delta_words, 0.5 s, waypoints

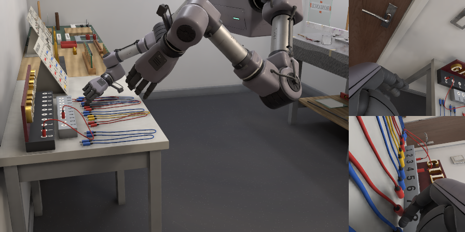R -408 632 1941, -71 68 -18, 0 -25 -97, 9, tips 14 30 124, 22 64 126, 5 44 75, -11 40 66, -27 38 59. L -70 279 1151, -9 46 88, 75 -55 36, 96, tips 15 12 123, 26 -105 124, 5 -106 125, -16 -106 122, -40 -102 103. Base. Camera 648, 0 34 94, 100 0 0

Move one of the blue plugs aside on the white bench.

R right 1 down 5 near 1 tipaway 0 close 1t502501500i500497500m500500500r500500500l500500500 L right 0m500500500 B500500500
